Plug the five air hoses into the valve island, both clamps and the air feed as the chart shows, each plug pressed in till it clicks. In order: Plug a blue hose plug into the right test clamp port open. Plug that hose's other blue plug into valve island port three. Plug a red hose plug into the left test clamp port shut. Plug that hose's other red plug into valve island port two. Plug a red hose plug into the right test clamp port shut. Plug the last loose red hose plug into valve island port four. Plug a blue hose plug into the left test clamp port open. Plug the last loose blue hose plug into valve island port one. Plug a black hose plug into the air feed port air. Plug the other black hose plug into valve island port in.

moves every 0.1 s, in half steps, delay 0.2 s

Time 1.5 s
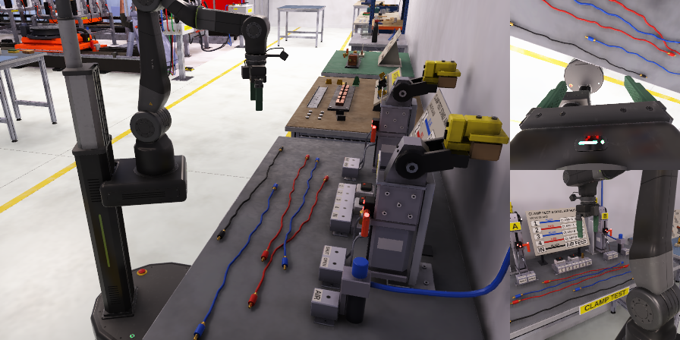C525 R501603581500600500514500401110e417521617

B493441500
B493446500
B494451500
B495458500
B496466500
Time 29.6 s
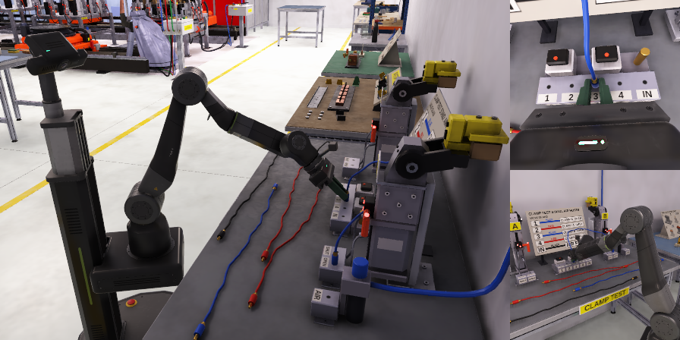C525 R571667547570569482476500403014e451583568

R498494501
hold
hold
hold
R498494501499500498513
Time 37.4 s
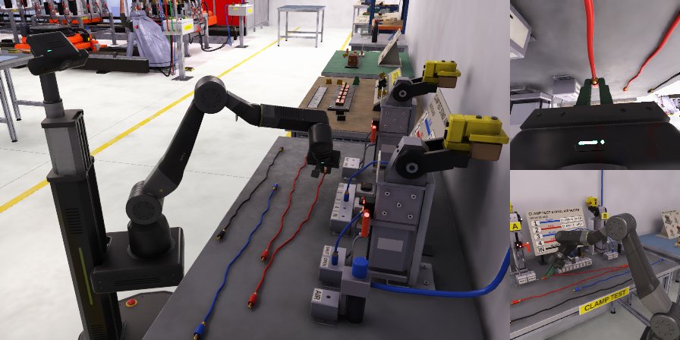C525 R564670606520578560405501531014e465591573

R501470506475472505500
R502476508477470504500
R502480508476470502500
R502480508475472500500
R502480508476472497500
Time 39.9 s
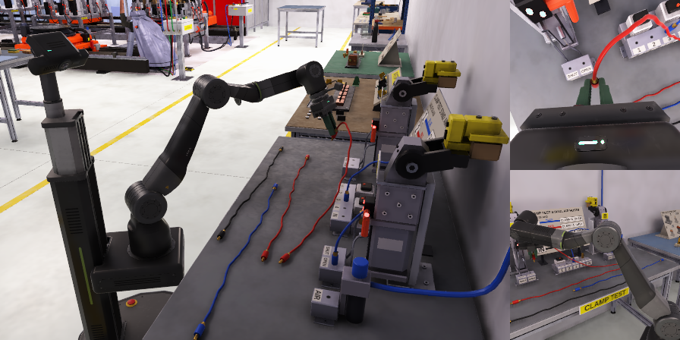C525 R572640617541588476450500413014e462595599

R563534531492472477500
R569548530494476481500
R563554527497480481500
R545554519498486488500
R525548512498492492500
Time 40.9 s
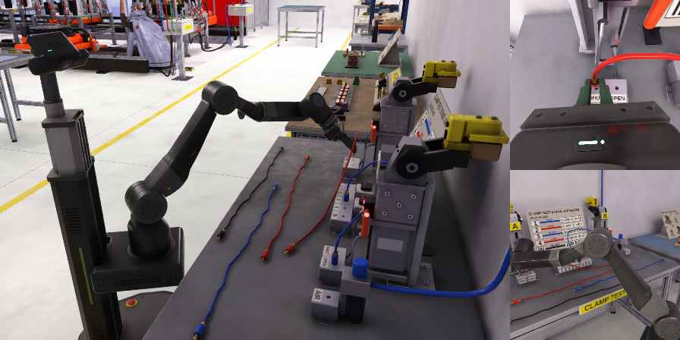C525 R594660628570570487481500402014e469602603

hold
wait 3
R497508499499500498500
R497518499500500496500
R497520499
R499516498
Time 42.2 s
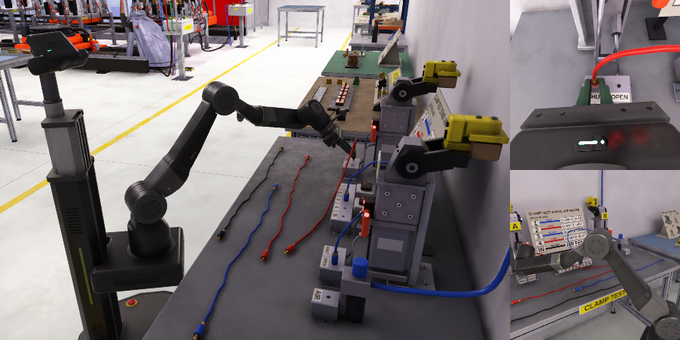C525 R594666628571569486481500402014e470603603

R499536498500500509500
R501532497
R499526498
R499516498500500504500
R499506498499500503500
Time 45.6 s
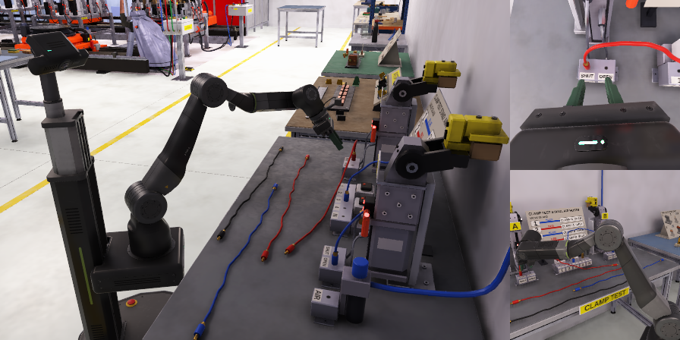C525 R579655623557582493487500401040e460593597

R459494404499478530500
R459494406499478530500
R459494406497478531500
R459496404496476530500
R459500404495476528500
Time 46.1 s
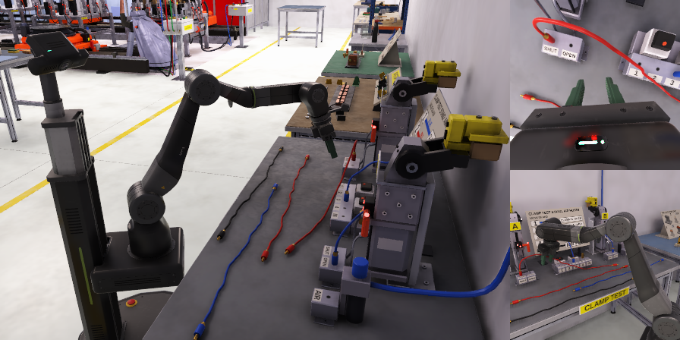C525 R567653595529596503511500401040e458588581

R459502404493478529500
R459504404490478528500
R459506404489478529500
R457508405488478527500
R459510406488478527500
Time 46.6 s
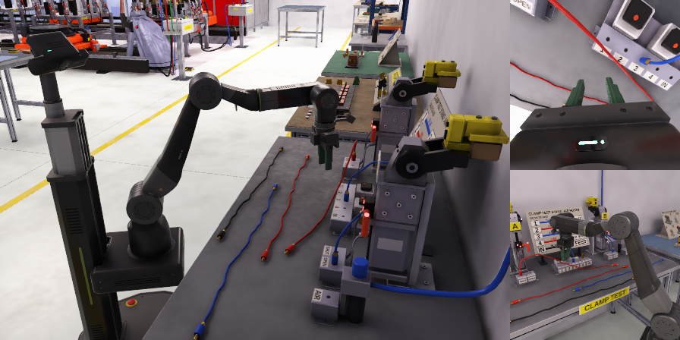C525 R555653569502600501533500406040e462589573

R457512405486478528500
R459514406485478527500
R458516407484476525500
R458516407481476524500
R459518406480478525500
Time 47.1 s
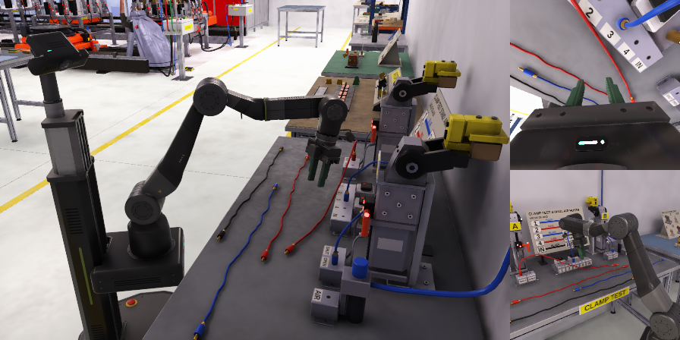C525 R544657544478597487552501415040e466592566

R459520406479478523500
R459520404479476521500
R458518407479476521500
R459520409477478520500
R461522412476478518500
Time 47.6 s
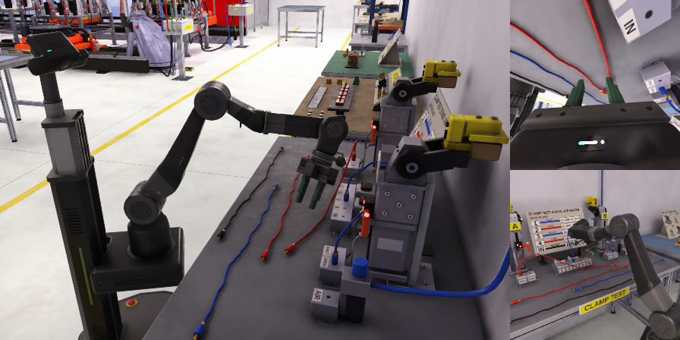C525 R534662520465588467568500427040e467593562

R467518424481480515500
R474512441483484511500
R483508461488490507500
R487504477493494504500
R493502488
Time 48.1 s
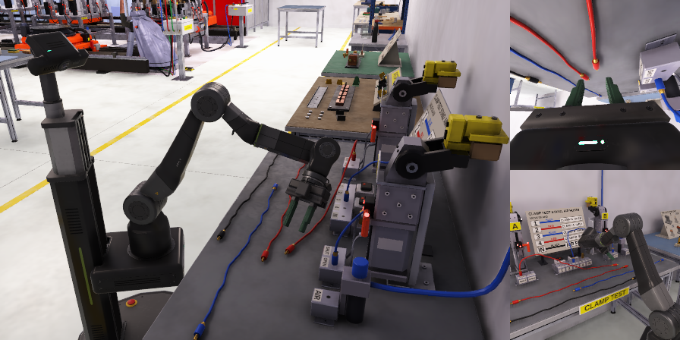C525 R525667499460574446581501441040e467592557

R497500495497498499500
hold
hold
hold
hold
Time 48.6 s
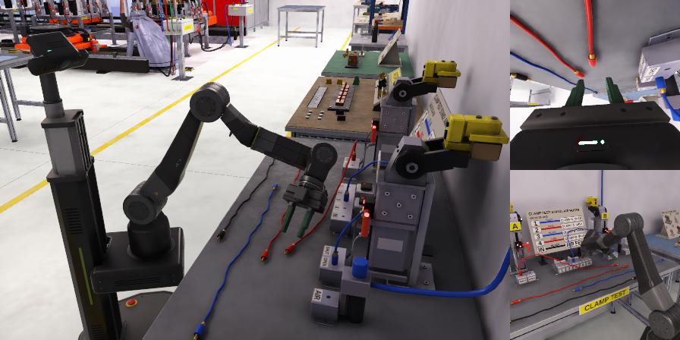C525 R524668495460571442583500443040e466592556

hold
hold
R496498502
R497498504
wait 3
R496520502498500501486
R497540504
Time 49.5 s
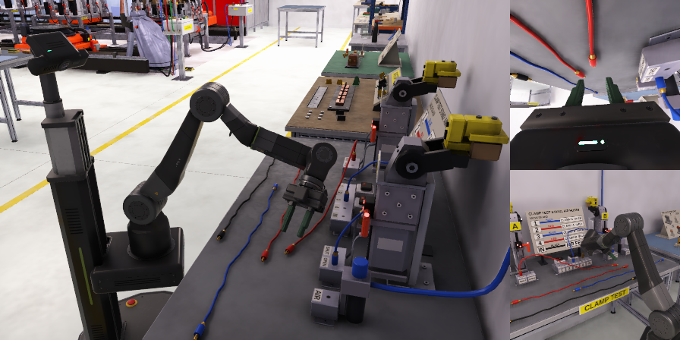C525 R523668495461571442582500443040e466592556

R499548503
R496544502
R496532502
R498514501500500500500
R498504501
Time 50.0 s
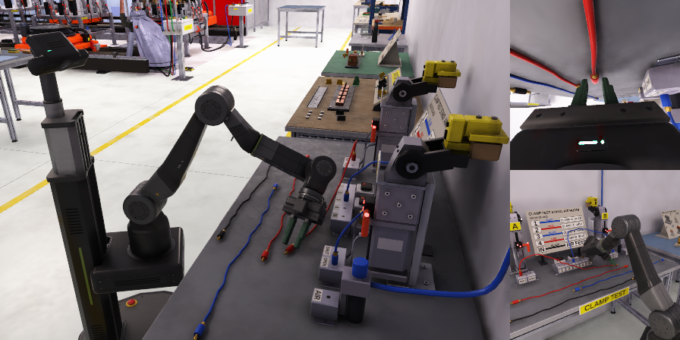C525 R523679496460570441582500443026e470595556

hold
hold
R498498501500500500474
hold
hold
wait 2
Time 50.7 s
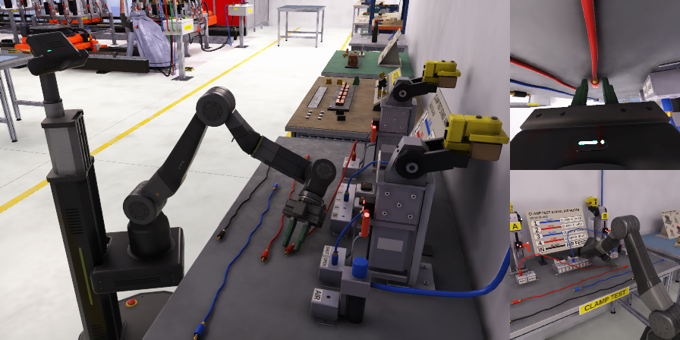C525 R523680496460570441582500443026e471595556

hold
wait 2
R498472501506504494500
R499442503513508491500
R502422508519514485500
R509416516524518482500
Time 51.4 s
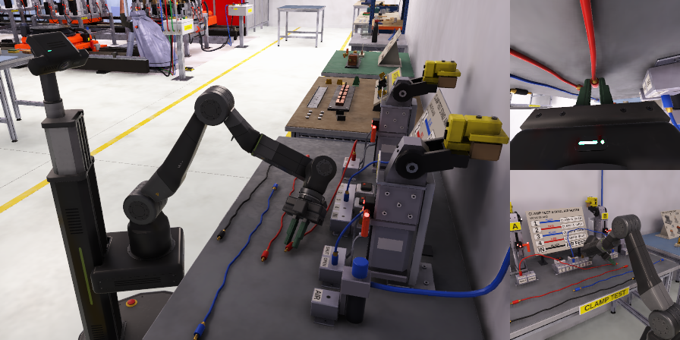C525 R523674496461575446581500441014e467593555

R514426526523520480500
R522442536521522479500
R526456543521524479500
R527462545521524479500
R527462545520524478500
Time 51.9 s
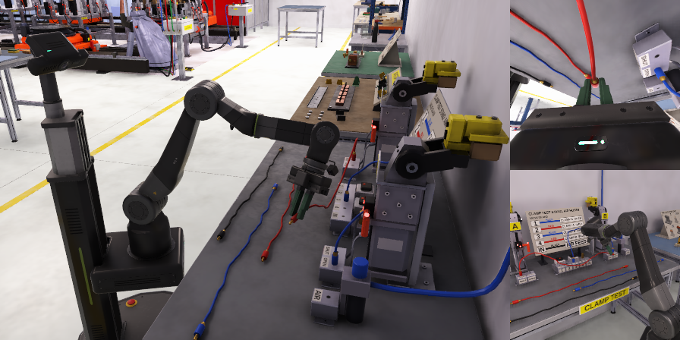C525 R528657502467589468569499428014e463590555

R528462546518524474500
R528462546518524474500
R528462546516524475500
R529462544513524474500
R528464546512524473500
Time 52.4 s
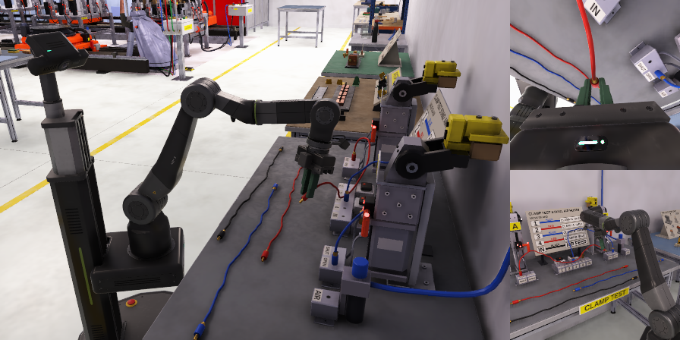C525 R536647515484598490551500414014e460589555

R528464546511524471500
R528466546511524471500
R530472545511522471500
R532478546509522470500
R533482548507524471500
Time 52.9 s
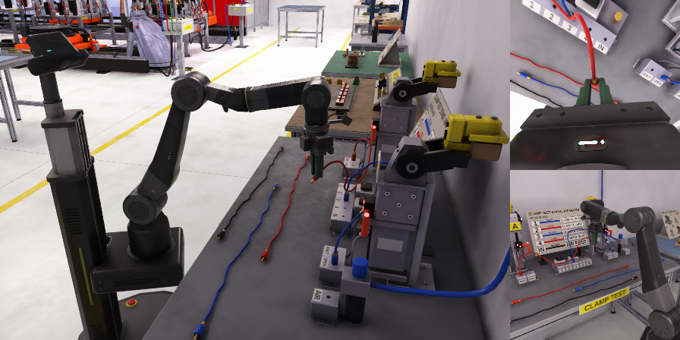C525 R545638527509600502529500404014e453585558

R533486548504524470500
R537494546504524470500
R539504547503522469500
R541516550501522470500
R544526551499524469500
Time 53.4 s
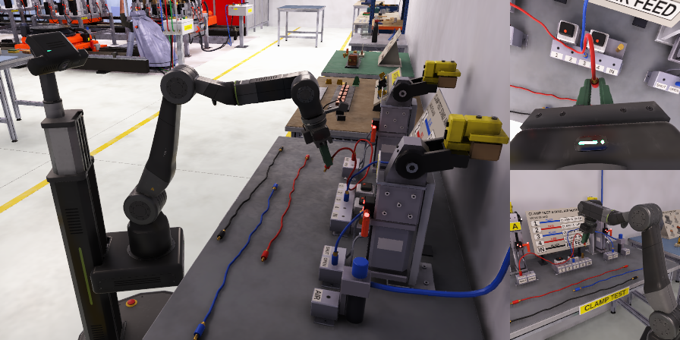C525 R555635540536593502507500400014e445581563

R549540551499524469500
R550552550497522470500
R548558546495520471500
R543560540495518475500
R528556530497512481500
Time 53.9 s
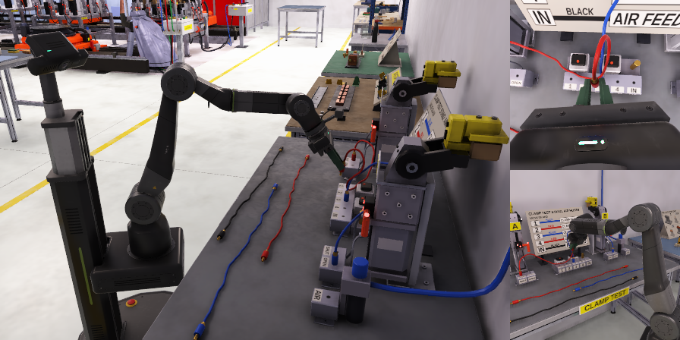C525 R569646554560579490484500401014e443580568

R517552518498506488500
R507540508
R501528502
R497512499
R497506499
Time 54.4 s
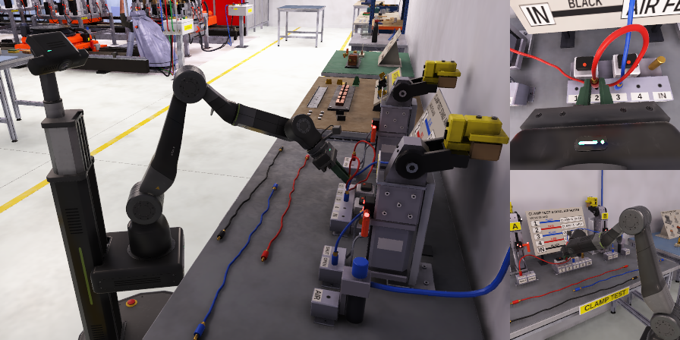C525 R575660560569571483477500403014e450583572

R497500499500502500500
hold
hold
hold
hold
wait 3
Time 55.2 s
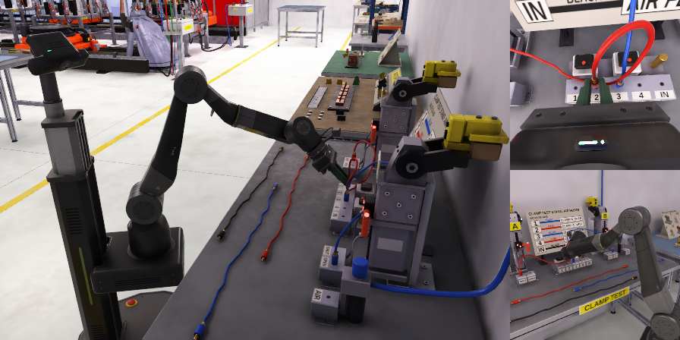C525 R575661560568571483476500403014e450583572

R499498498
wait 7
R497508499499500498500
R497516499
R498518501499500498500
R497518499
R497518499
R497518499
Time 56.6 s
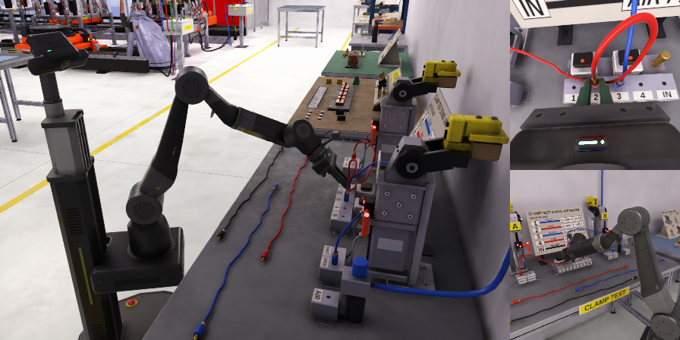C525 R575664559569570482476499403014e452584572

R499524498502500504500
R499526498501500506500
R499532498502500508500
R499538498503500510500
R501538497
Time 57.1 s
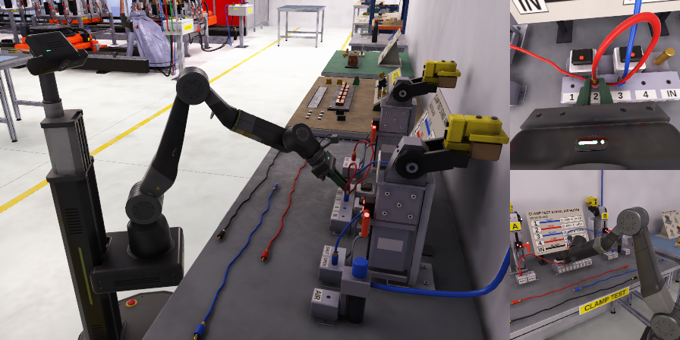C525 R575666559570569483476500403014e453584572

R502534499
R502522499501502506500
R500512500499502503500
R499506498
R499502498500500500500
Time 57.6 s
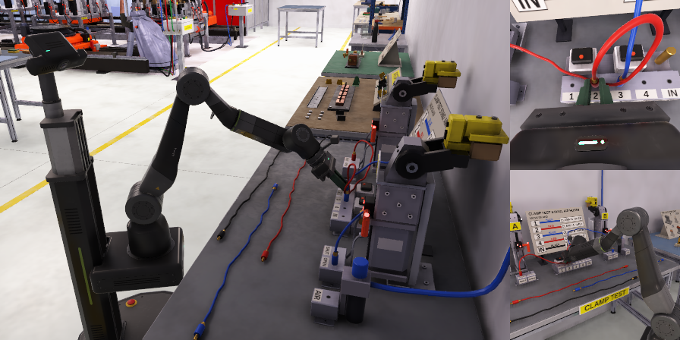C525 R574667559569570483476500403014e453584572

hold
hold
R500502500
hold
hold
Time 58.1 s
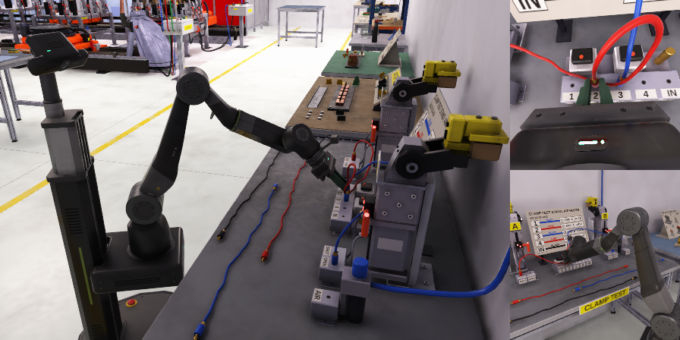C525 R574666559570569482476499403014e452584572

R499502498501500502512
hold
R499502498502500499500
hold
hold
hold
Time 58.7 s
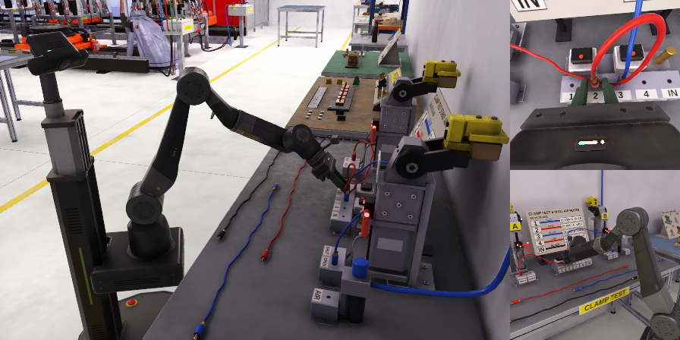C525 R575667559570570483476500403026e453584572

hold
R500496500501500502500
R498494501499500503473
hold
R497498499500500500500
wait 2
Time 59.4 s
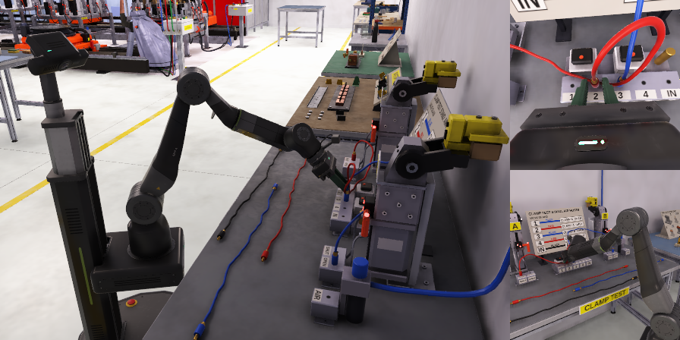C525 R575666559569571483476499403026e453584572

hold
hold
hold
R498506501
R497514499501500502500
R497522499502500504500
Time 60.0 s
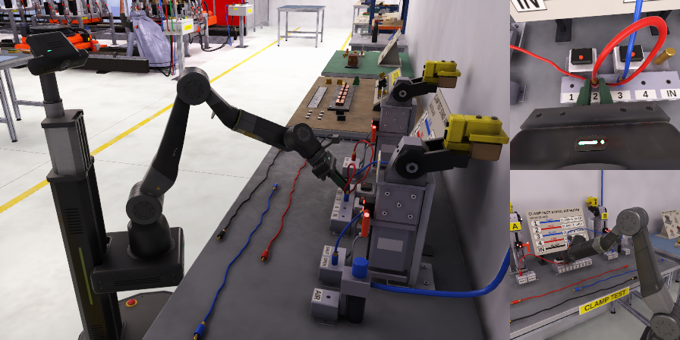C525 R575666559569571483476499403014e453584572

R499530498501500506500
R499538498501500511500
R499542498
R499542498
R499540498
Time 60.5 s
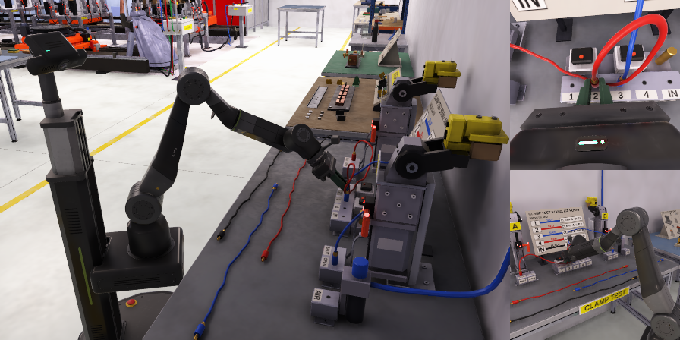C525 R575667559569570483477500403014e453584572

R499526498502502508500
R499512498500502504500
R499506498499502503500
R497502499500500500500
hold
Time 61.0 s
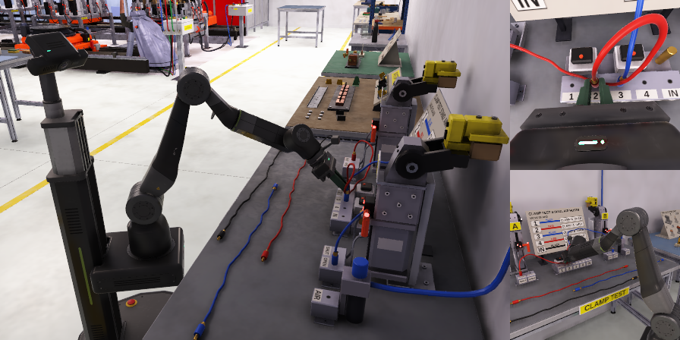C525 R575667559569570483476500403014e453584572

hold
hold
R497490499
R497480499
R498476501500496500500
R500476504499492498500
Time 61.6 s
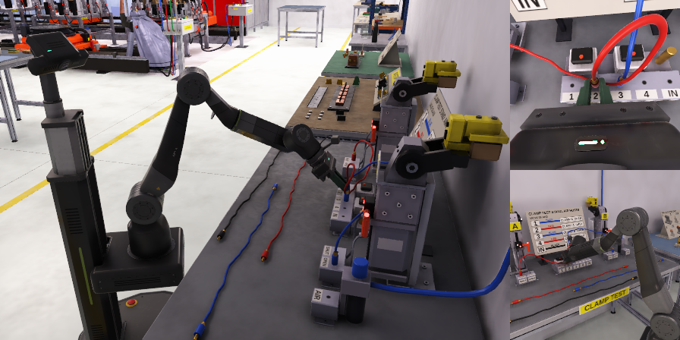C525 R575666559568571483476500403014e452584572

R503490510500482500500
R506496515500472500500
R505498518501468502500
R504498520501466502500
R505498522500464500500
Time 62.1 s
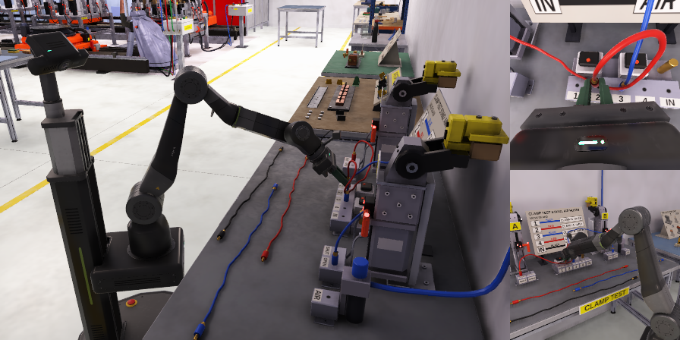C525 R575663561570571492490500401014e451583572

R505498522500466500500
R503498519501468502500
R504498516500472500500
R502498512500480500500
R500498509500486500500
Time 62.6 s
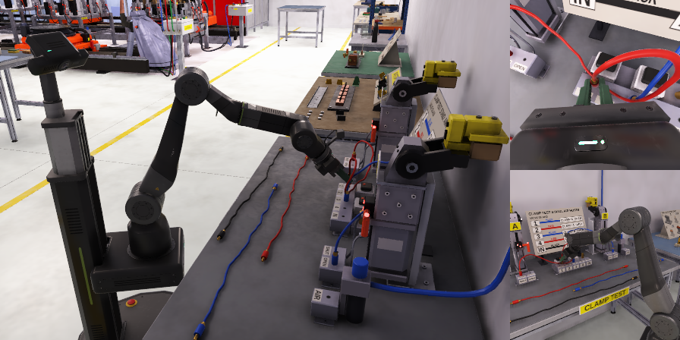C525 R577663567568571517524500403014e453584569

R500498504500492500500
hold
hold
hold
R504490511500492500500
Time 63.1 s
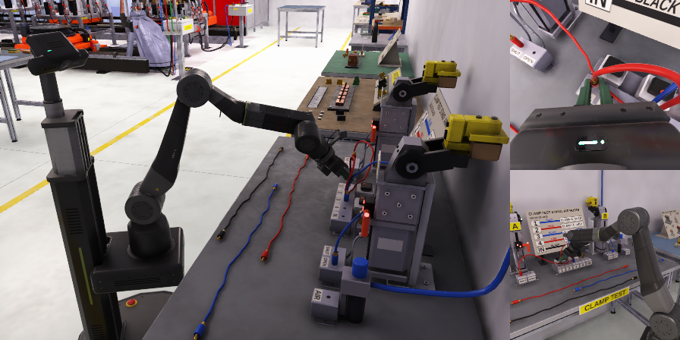C525 R578663569566571523532500405014e454585568

R511480524499486498500
R516476530499482498500
R518474533500480500500
R515478528500484500500
R509484520502490499500
R504490511502494499500
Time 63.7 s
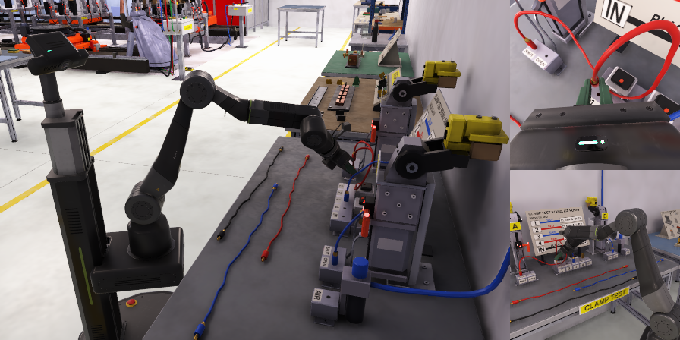C525 R582657576563571532545500411014e458586569

R500494504500496500500
R498498501
hold
hold
R488502479500506500500
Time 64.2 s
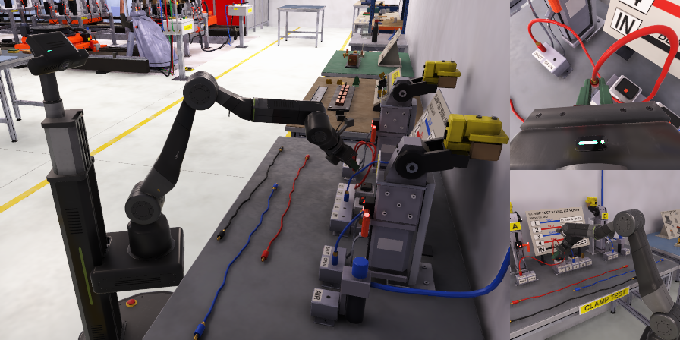C525 R583656578561571535549500413014e458587569

R480506456500514500500
R474506444499518498500
R473506442499518498500
R473510446500514500500
R477514454500512500500
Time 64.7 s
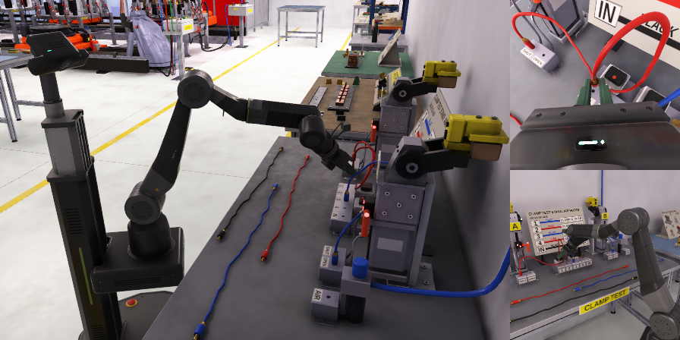C525 R579657567566570527538500408014e453584566

R484514470500508500500
R490512485
R493508495
R496502497
R497500499
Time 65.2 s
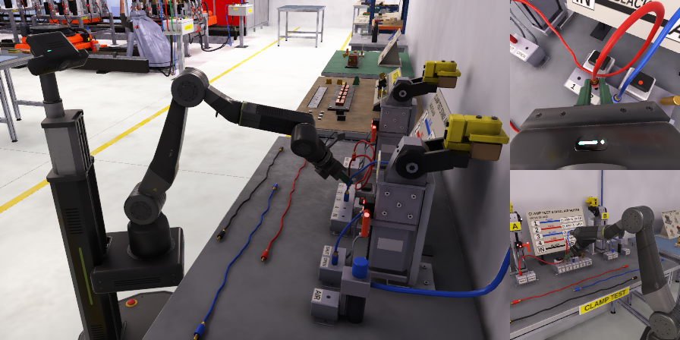C525 R575661559567570523533500406014e451583564

hold
hold
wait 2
R496504502498500505500
R496512502498500508500
R496518502497500506500
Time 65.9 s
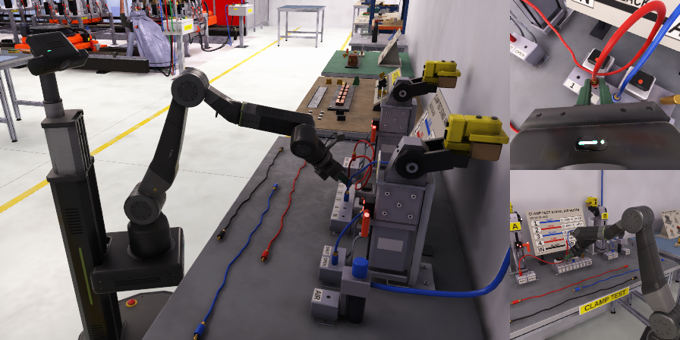C525 R575662559567571523533500406014e451583564

R496518500
R497516499
R498518501501500502500
R498524501500500504500
R498526501498500505500
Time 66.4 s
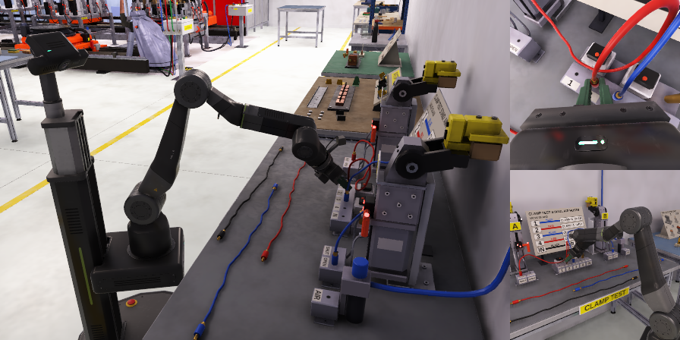C525 R575666559564573522533500405014e454584565

R498530501498500508500
R498534501
R498530501
R496526502
R496516502500500504500
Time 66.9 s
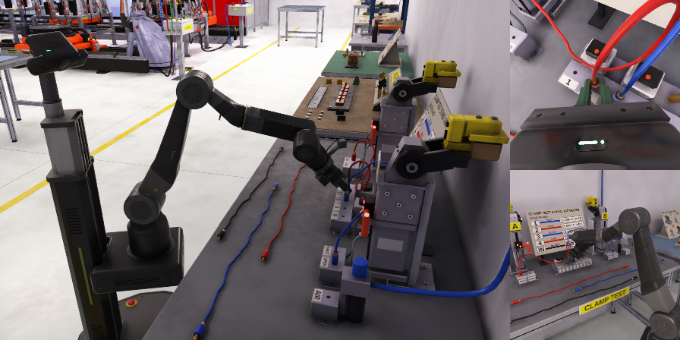C525 R575668559564574521532499405014e455585565

R496504500501500502500
R496498500
R496494500500498500500
hold
hold
hold
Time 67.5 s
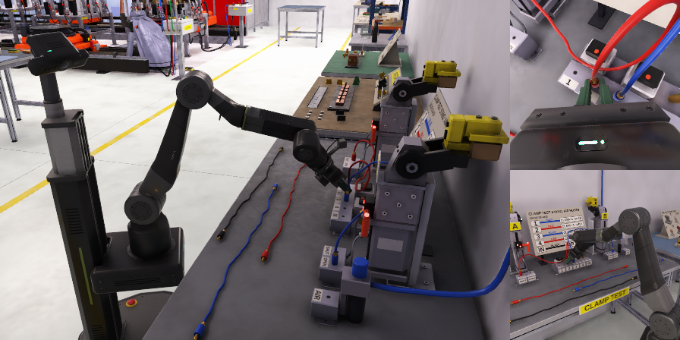C525 R575668559564574522533500405014e454585565

R496494500502500499513
hold
hold
hold
hold
hold
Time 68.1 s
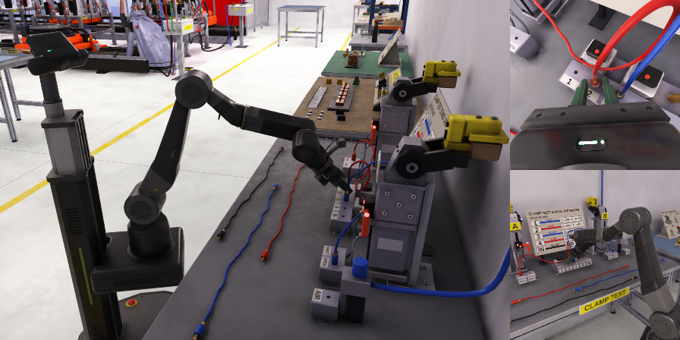C525 R574667559564574522533500406027e454585565

R498498501
R496494500
R481478495498500505500
R464460488495500512513
R446444477492498518500
R436442467489494526500
R438456459489488529500
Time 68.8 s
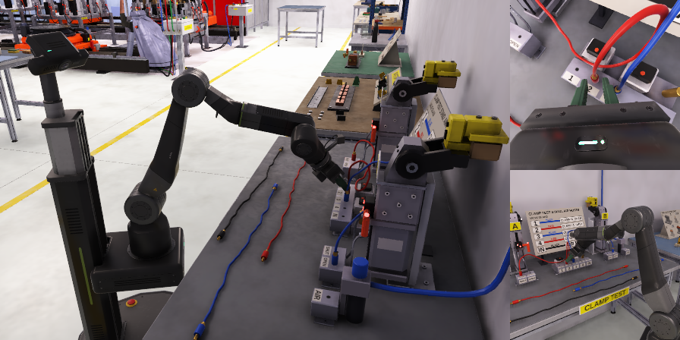C525 R569662557559578521533500406027e448582564

R447476454489482529500
R454490450487480530500
R456494449486478528500
R457496451485478527500
R454494450485480527500
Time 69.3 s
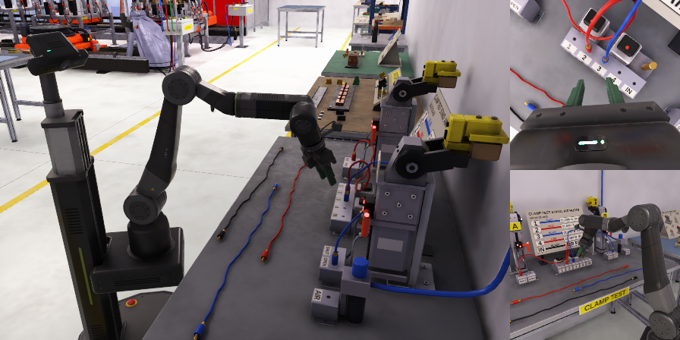C525 R555653547536591518544500410040e447581562

R454496450482480526500
R457500451481478524500
R457504451481478524500
R454506450481480524500
R455508452479480523500
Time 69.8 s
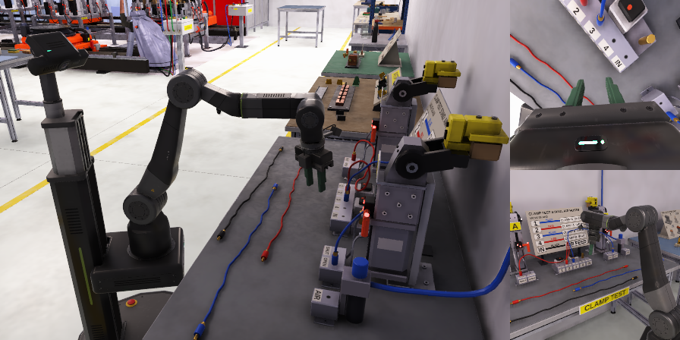C525 R543653531508599506563500422040e451584559

R455508452478478521500
R455510452477478520500
R455512452477480520500
R455514452476480518500
R457516451476480518500
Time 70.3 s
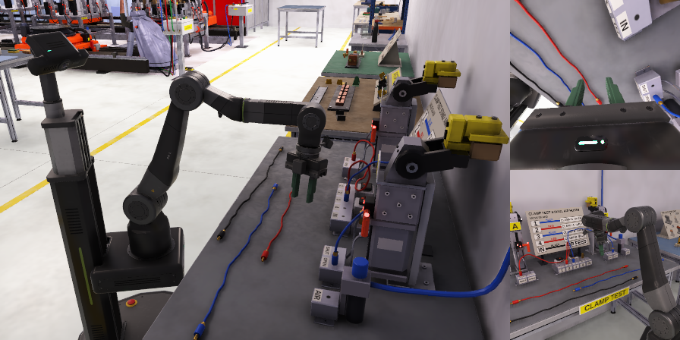C525 R532655519490599488576500435040e452584558

R455516452475480516500
R455518452472480515500
R455518452472480515500
R455520452473480513500
R455520452472478511500
